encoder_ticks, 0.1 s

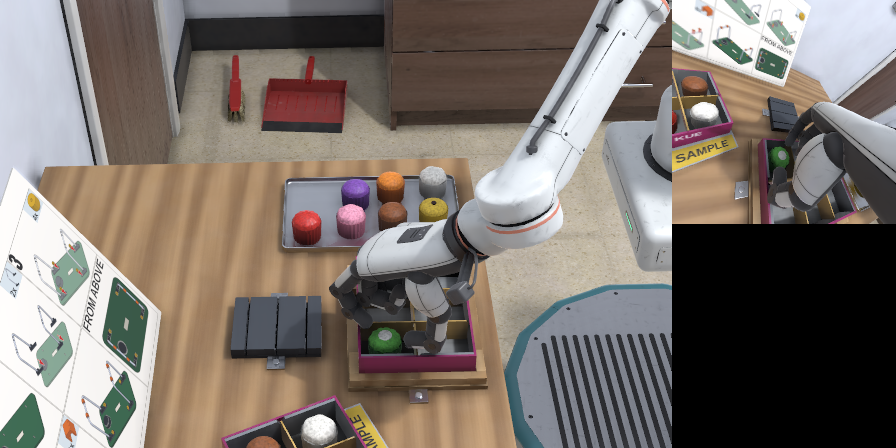R joints -49 28 99 -67 63 94, 565 378 48, 6 3 -100, 86 -50 4, 28, tips 23 32 155, 23 100 157, 9 62 99, -14 59 86, -32 58 78. Torso joints 416. Camera 620 1340 1051, 1 -76 -64, -100 1 -2
1490,2370,3172,1289,2759,3122,28,23,32,155,23,100,157,9,62,99,-14,59,86,-32,58,78,416

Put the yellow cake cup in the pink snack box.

1493,2351,3174,1294,2793,3111,29,24,32,154,24,101,157,9,62,103,-14,59,89,-31,57,80,416
